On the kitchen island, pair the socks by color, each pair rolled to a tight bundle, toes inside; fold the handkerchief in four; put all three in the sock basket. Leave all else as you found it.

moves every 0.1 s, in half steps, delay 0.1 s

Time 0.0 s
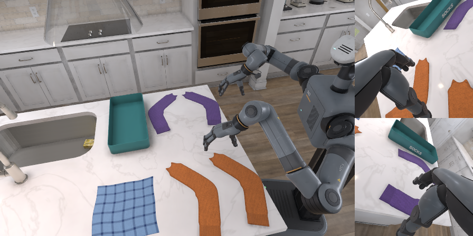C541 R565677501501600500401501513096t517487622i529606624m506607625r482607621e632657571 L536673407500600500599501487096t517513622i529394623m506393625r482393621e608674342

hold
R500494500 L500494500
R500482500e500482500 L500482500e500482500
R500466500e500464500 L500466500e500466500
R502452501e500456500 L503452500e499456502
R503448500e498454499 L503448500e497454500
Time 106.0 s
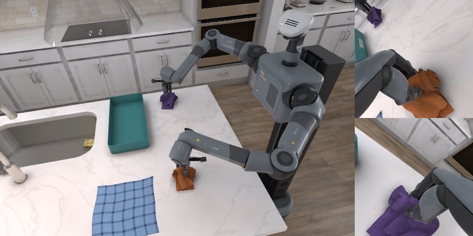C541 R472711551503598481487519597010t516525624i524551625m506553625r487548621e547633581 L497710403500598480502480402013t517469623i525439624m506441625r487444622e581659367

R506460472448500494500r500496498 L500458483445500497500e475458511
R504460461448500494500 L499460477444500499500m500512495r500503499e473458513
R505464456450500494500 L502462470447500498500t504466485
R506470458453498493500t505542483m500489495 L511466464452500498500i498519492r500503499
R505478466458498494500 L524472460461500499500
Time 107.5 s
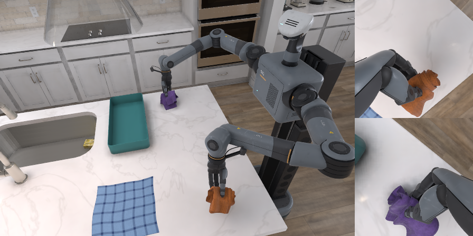C541 R471713552511564424492577564009t516524625i524549625m506551624r487547620e555634588 L534695363501565424502424435012t517470624i525441624m506442625r487446621e610636353

R496516529 L574500440t504464485i498519492m500512495r500503500
R497510518 L569504446498500499500
R500506510t505543483 L553518464t505463485
L537532487t505463484i498520492m500512495r500503499
L516544512
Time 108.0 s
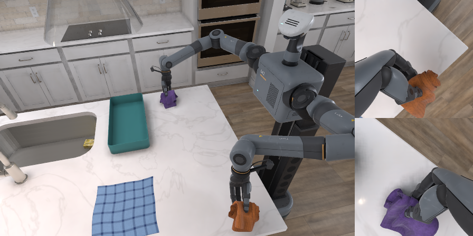C541 R471716558511564424492577564009t516525625i524549625m506551625r487547620e554635588 L552698350502564424502423436012t517471624i525442625m506443625r487446622e630622354

Rm500489495 L504548532t505462484m500513495r500504499
L499546546
L500540552i498520491m500513494
L498534553t505461483i498521491m500513494r500504499
Rm500489494 L498530550
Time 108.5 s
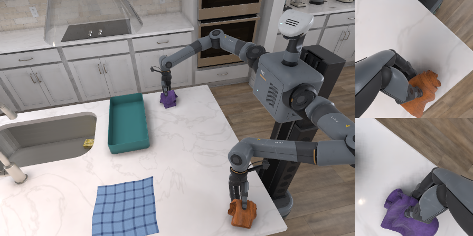C541 R471716558510564424492577564009t516525625i524549625m506551625r487547620e554635588 L553710360502564423501423436012t517471624i524442625m506443625r487447622e627627353

L499526546
L499524542e481520496
L499518532e481514499
L498510520m500513494
hold
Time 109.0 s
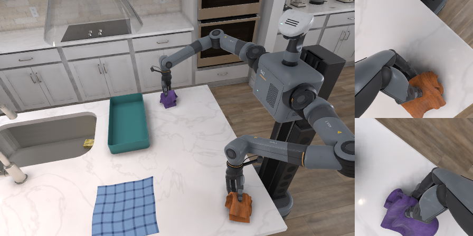C541 R471716558510564424492576564009t516524625i524549625m506551625r487547620e554635588 L552716370502564423502423436012t517471624i524442625m506444625r487448622e621634352

hold
L501500498
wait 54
Rt505543484
Rt504537487i499485493m500494496r500502500 Lt504466486i499516493m500509495r500500499
R500498500t502516496i501508502m500512501r499515502 L502498501t502487496i500499499m500494499r499487501
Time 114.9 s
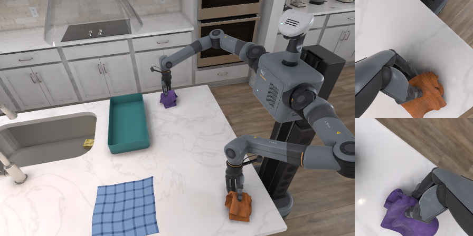C541 R471716558510564424492577564009t516524625i524549625m506551625r487547620e554635588 L552716371502564423502423436012t517471624i524442625m506444625r487448622e620635352

R500494500t501491499i503528501m500527501r497532502 L500492503t500509499i502483500m500485499r498476500
R499488502502500501500t501481499i503533500m500529500r497532500 L500488503502500501500t500517499i502480499m500483499r498475499
R500486503504500501500t501477499i503526497m500522498r498522498 L500486503504500501500t500520499i502481499m500485499r498483498
R501482506504500501500t500487499i501512497 L499484504506500499500i501489499m500484499
R500480507507500500500t500497500i500503499m500508499 L498480506507500500500t500504500i500497500m500486499r500498499
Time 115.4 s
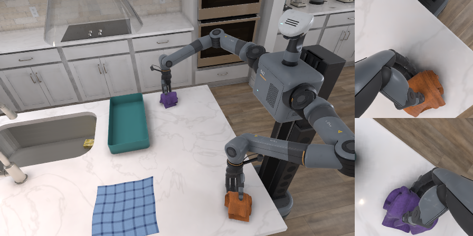C541 R471714558510566425491576565055t517511624i527583626m506581625r484583621e555634588 L552714372502565424502424435045t517485623i526421625m506426624r485421622e621633352

R499474504513500502500m500501500 L499474504512500501500t500499500m500496500
R500460500525500503500t500502500 L500460500524500500500m500503501
R502444494535498506500i500499500 L499446494539498501500i500501500
R505440479540492509500m500499500 L485442494544492505500
R508446461539484511500 L461446496541482508500
